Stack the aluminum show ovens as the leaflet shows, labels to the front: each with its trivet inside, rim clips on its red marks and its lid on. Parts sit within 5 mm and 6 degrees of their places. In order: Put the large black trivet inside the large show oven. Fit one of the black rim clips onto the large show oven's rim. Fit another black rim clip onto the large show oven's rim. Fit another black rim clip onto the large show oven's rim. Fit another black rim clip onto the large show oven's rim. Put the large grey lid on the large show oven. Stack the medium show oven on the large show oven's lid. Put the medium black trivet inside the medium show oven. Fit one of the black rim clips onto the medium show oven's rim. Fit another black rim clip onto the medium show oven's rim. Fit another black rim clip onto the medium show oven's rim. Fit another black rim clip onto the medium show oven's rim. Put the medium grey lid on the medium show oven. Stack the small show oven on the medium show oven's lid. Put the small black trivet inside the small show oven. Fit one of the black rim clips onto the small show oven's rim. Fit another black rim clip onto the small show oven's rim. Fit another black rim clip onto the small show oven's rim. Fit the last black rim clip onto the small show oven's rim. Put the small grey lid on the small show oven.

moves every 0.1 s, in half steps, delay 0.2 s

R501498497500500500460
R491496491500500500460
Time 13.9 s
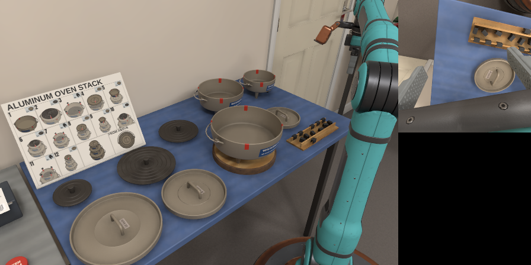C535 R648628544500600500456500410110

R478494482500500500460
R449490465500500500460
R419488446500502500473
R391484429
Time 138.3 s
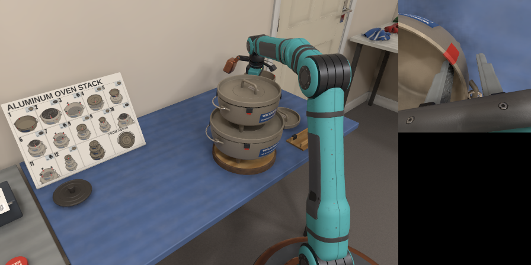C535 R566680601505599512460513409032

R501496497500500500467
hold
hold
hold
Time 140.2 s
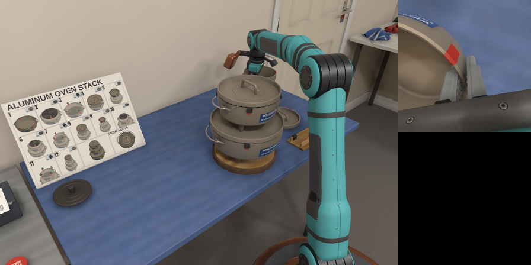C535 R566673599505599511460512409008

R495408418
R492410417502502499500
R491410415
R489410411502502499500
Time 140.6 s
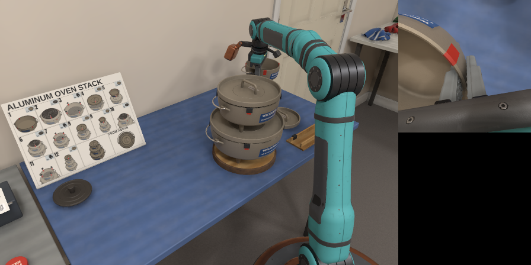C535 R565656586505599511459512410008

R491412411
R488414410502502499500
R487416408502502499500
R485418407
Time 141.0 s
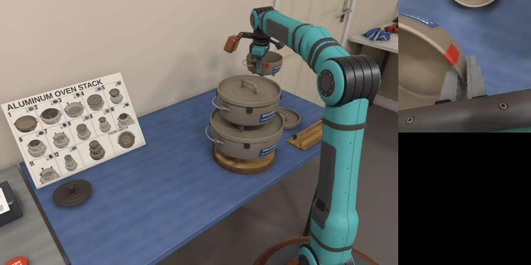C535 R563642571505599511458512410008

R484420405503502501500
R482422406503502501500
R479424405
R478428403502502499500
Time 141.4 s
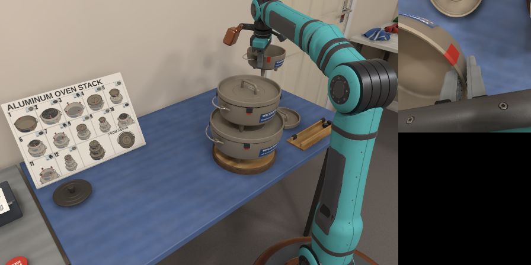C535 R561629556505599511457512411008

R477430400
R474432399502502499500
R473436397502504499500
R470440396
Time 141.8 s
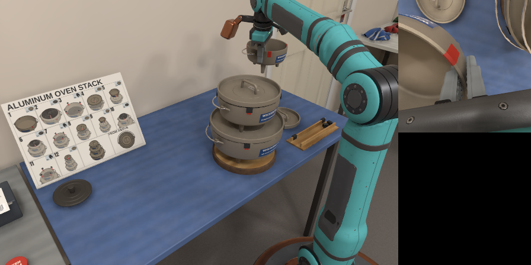C535 R557618540505599511456513411008

R468444395
R465446394500502500500
R462450394
R460454393500502500500
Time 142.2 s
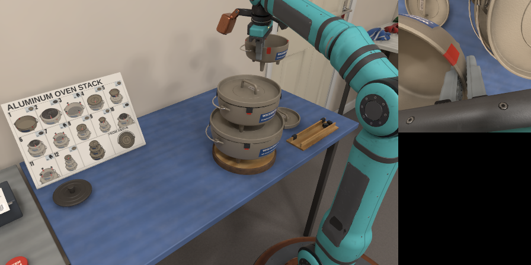C535 R552609523506599512455513412008

R459460391
R456464390502502499500
R454468391
R452474392503502501500
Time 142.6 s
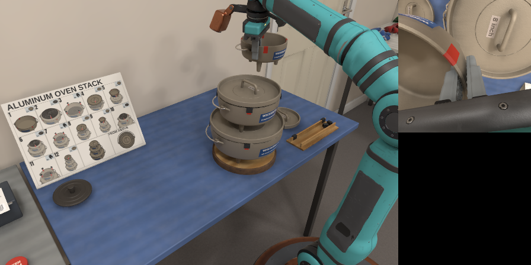C535 R546602505506599511453512412008

R451478393501502502500
R451484397
R454490409500502500500
R463500431
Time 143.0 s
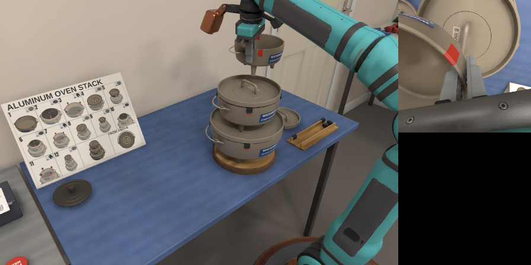C535 R538598487506599511452513413008

R475506454
R487506475
hold
R500498496
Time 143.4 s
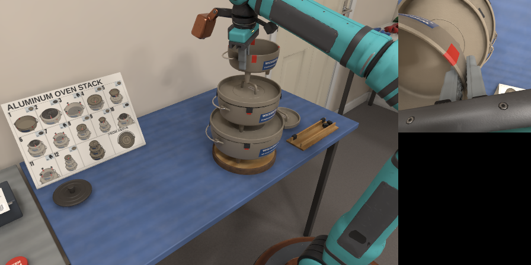C535 R532598476506599511452512413008

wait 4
R503496501
hold
hold
hold
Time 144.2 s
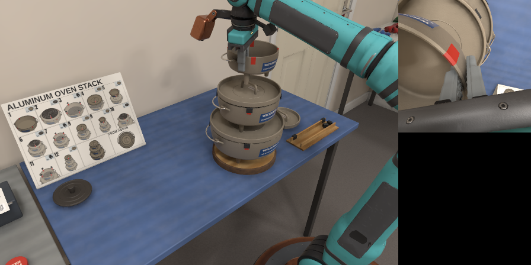C535 R532599475506599510452512413008

R502506499504500498500
R502516499
R502532499
R502538499
R504542498
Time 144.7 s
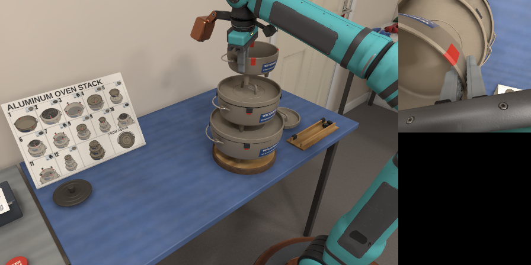C535 R532600476506599511452513413008

R502538499
R502532499
R502522499
R502514499
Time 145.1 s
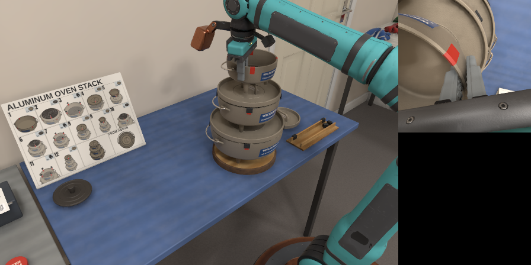C535 R532608476506599511452513413008

R504506498
hold
R502500499500500500517
hold
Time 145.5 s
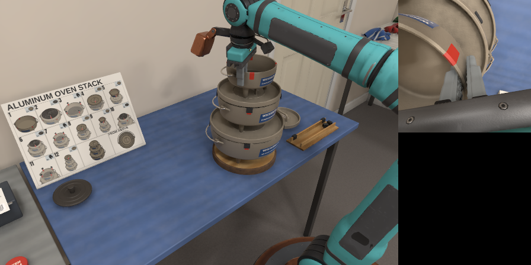C535 R532611476506599511452513413008

hold
hold
hold
hold
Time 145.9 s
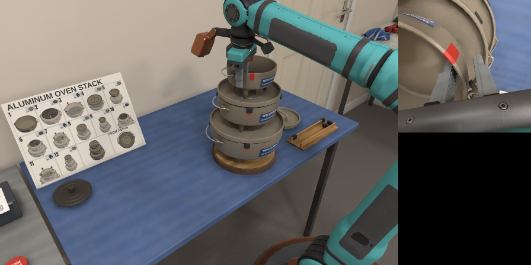C535 R532612476506599511452512413025

R503480496
R499458494
R494422483
R482400473500506500500
R454414454500518500500
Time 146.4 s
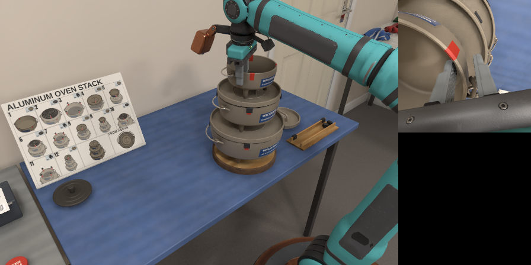C535 R532608475506599511452513413025

R422452438498534501500
R390506437496544502500
R369546445497548504515
R361572455497550504500
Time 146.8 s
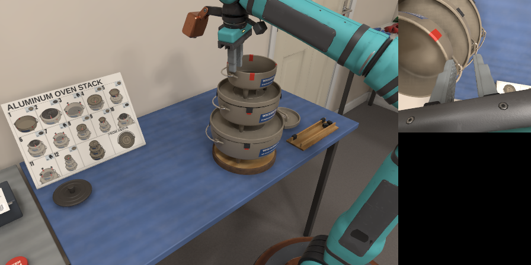C535 R523596468507599510442513419025

R360582461497550504500
R359586463496550504500
R358588466496550504500
R359588468498550505500
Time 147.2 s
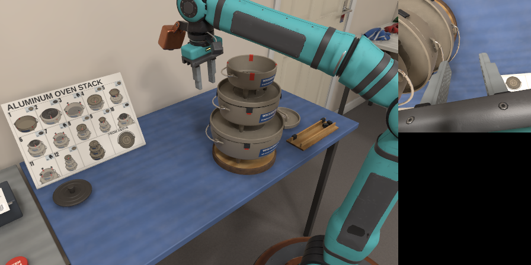C535 R500607460508599507422511439040

R359588468498550505500
R360588470498548505500
R360588470498548505500
R360588472498548505500
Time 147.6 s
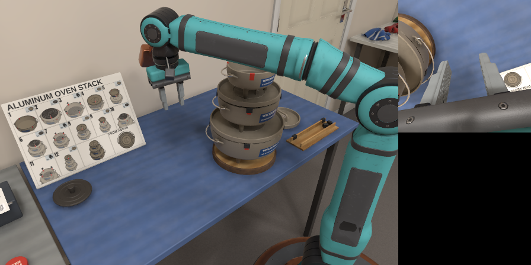C535 R477621455508600503407508463040

R360588472500548504500
R360588472500548504500
R360590472500548504500
R361588473501548506500
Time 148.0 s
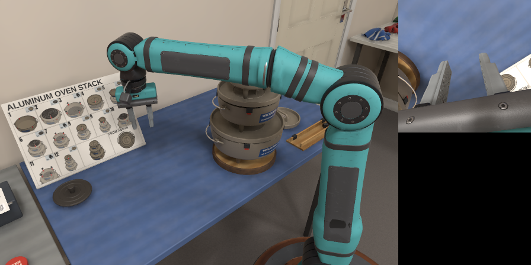C535 R453636450506600501401506490040

R361588473501548506500
R362588475501546506500
R361588473500546504500
R362590475500546504500
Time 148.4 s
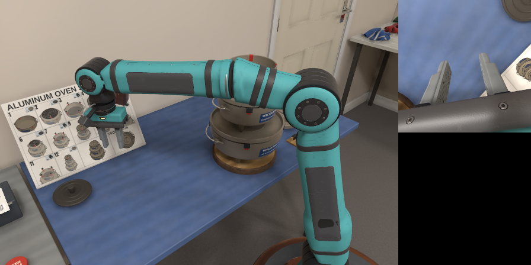C535 R430651445504600500402504518040

R364588474500546504500
R370584478501546506500
R382576479501540506500
R414566485502530504500
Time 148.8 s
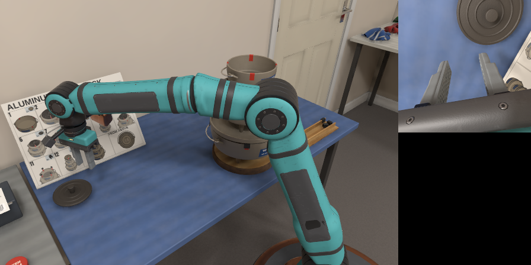C535 R406666441502600500410502544040

R448554490501518502500
R480532496
R495514498
hold
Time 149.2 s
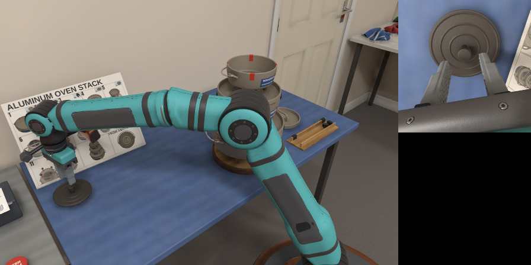C535 R392678438501600500419500559040

hold
hold
hold
R504496503
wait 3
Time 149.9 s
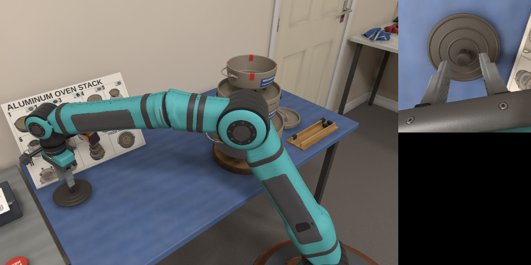C535 R391679438500600500419500559040

R503496501
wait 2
R508510503
R511526504498500501500
R511540504
R508542503
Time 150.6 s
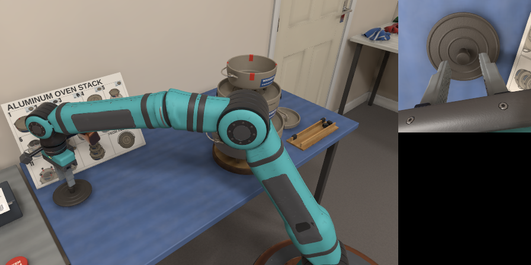C535 R392679438500600500419500559040

R504536500
R503526501
R503516501
R503510501
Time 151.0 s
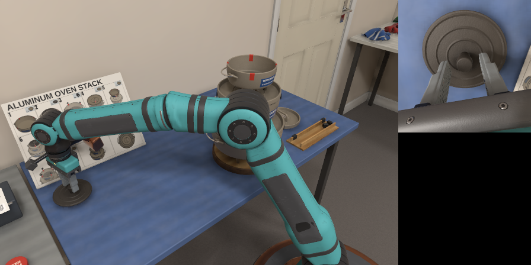C535 R393686438500600500419500559040

hold
hold
R503498501500500500460
hold
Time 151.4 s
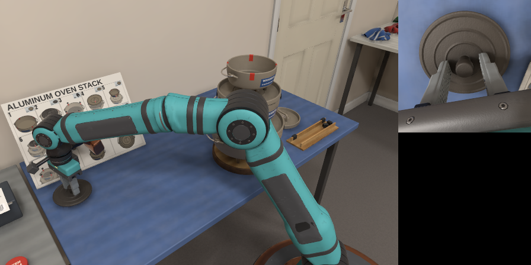C535 R393689438500600500419500559040

hold
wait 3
R503480501
R505460502
R520430508
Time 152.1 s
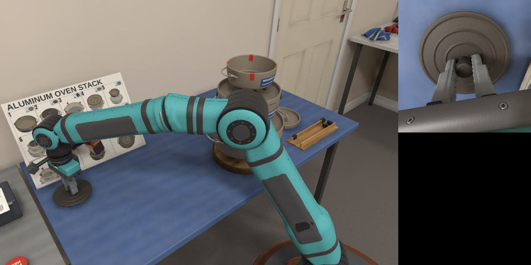C535 R393689438500600500419500559021

R540406513
R564388521
R581378529
R592376532
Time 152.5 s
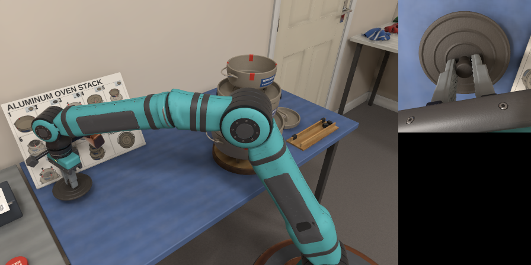C535 R395681439500600500419500559021

R596378535
R599380533
R601382537
R603384536
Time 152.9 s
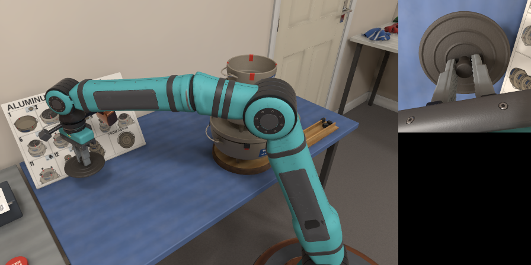C535 R409661444500600500419500559021

R606386537
R608390537
R611392538
R614396539
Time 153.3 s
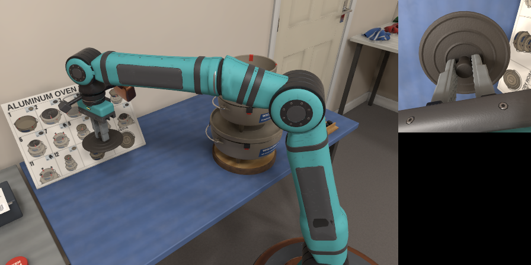C535 R426642450500600500419500559021

R614398539
R618402539
R619404541
R623410541
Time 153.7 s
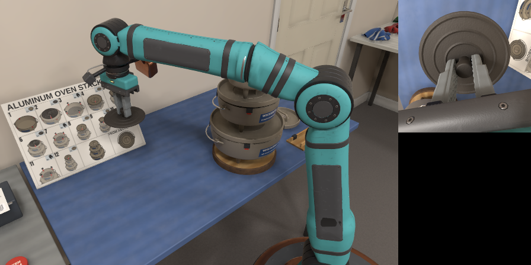C535 R444625457500600499419500559021

R625414545
R630420545502500499500
R632426545
R635432546
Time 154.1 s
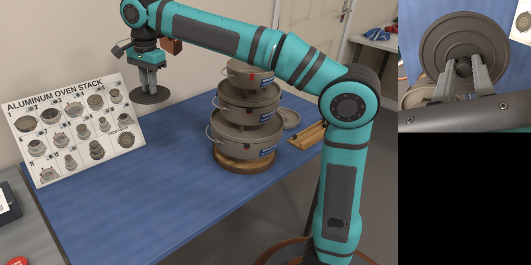C535 R461611463500600499419500559021

R638438547
R639446549
R641452550
R643460549
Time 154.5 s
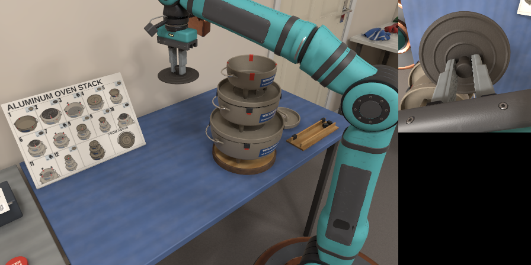C535 R486598472499600500419500559021

R646468550
R648478549
R649488551
R640496548
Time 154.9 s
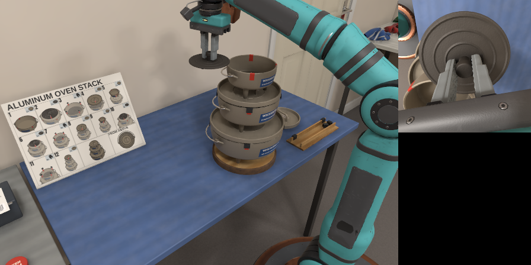C535 R509591481499600500419500559021

R627504544
R598512534
R565516523
R535512512
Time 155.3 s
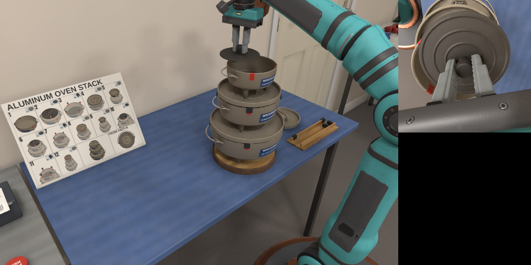C535 R533590489499600500419500559021

hold
hold
R502498499
hold
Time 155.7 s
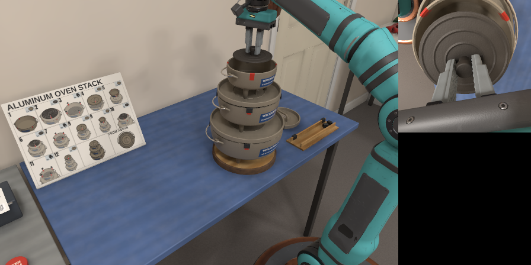C535 R541593492500600500419500559021

hold
hold
hold
R500498496
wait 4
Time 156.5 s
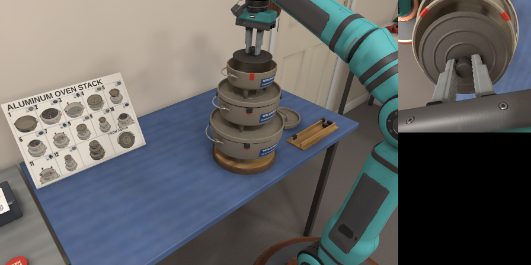C535 R541593492500600500419500559021

R503510496
R503526496
R503546496
R501560497
R501562497
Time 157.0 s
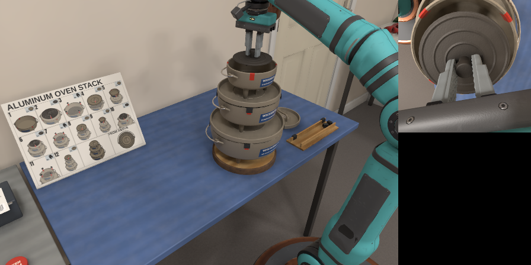C535 R541595492500600500419500559021

R501558497
R503546496
R502536499
R502522499
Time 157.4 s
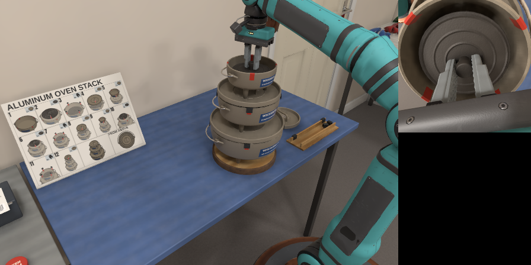C535 R541606492500600500419500559021

R502514499
hold
R501502497500500500513
hold
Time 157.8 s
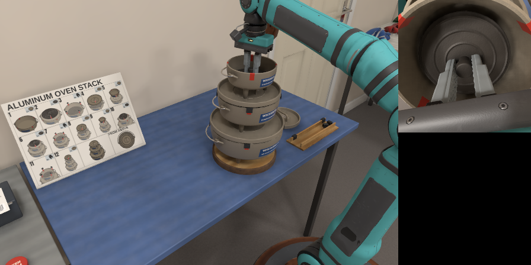C535 R541610492500600500419500559021

hold
hold
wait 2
R504480498
R504460500
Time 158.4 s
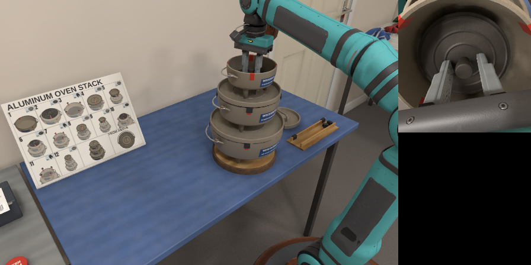C535 R541611492500600500419500559034

R515426504
R532408515500502500500
R570422537500506500500
R606452556500510500487
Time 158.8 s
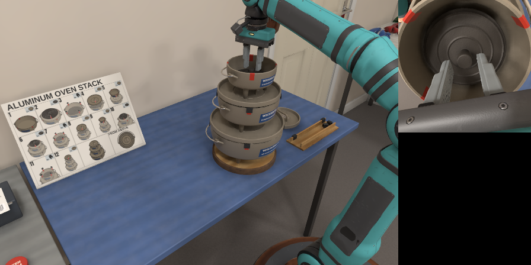C535 R542603492500600500419500559034

R633490570500512500500
R644516573500512500500
R642540574502512499500
R639560571501512497500
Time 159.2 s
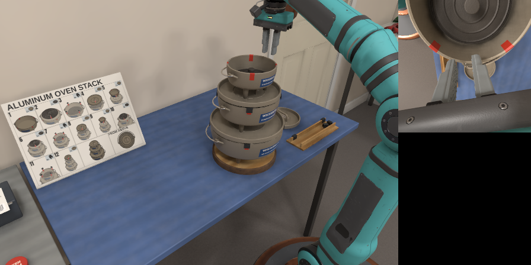C535 R559596502499600500422500563021

R631576569501512497500
R626590564501512497500
R618600562501512497500
R614608557502512499500
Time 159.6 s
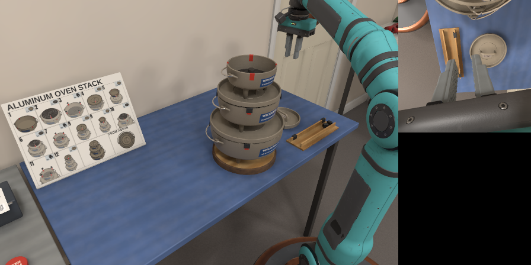C535 R581606514499600500427500568021

R608616555502512499500
R602622552502512499500
R598626549501512497500
R592630546501512497500
